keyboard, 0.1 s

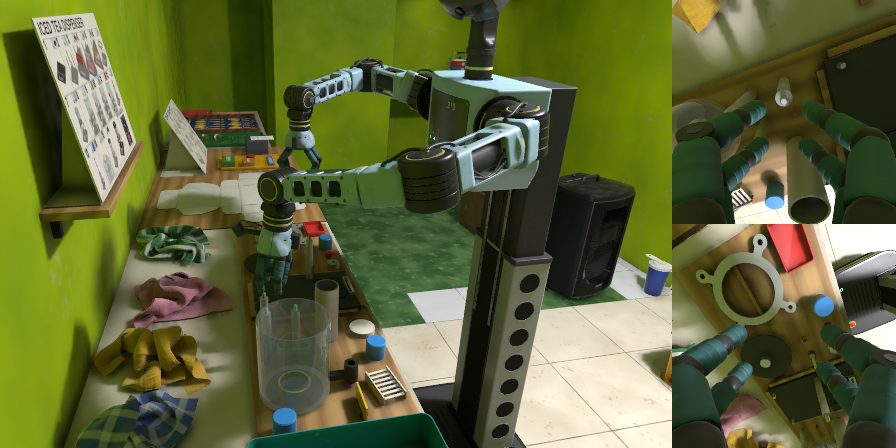R -97 461 1421, 0 100 0, 98 0 -22, 59, tips 19 -38 131, 19 38 131, -19 38 131, -19 -38 131. L -124 544 927, -10 99 1, 13 0 99, 29, tips 19 22 131, 19 -22 131, -19 -22 131, -19 22 131. Base. Camera 1484, 1 40 92, 100 -2 0

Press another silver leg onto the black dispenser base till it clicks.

L> f8 x1
